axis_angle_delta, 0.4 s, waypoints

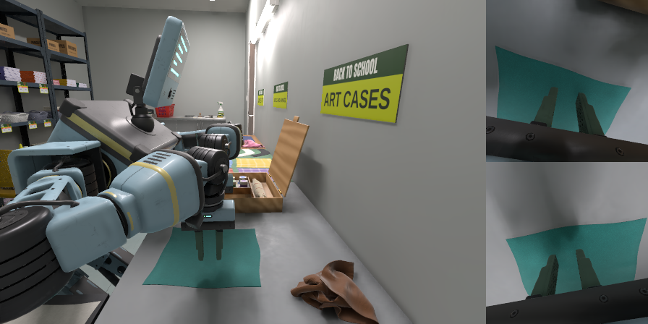R 410 -290 65, 1 6 -100, -99 -10 -1, 29. L 391 -84 63, 1 -4 -100, 99 11 0, 29. Base. Camera 495 -791 398, -3 97 -23, 100 3 2

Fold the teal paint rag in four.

right position: -1.4 -0.7 -5.1; rotation: 0.06 0.05 -1.00 3.5
left position: -0.4 -0.6 -4.9; rotation: 0.01 0.00 -1.00 4.1
base: 0.0 0.0 0.0
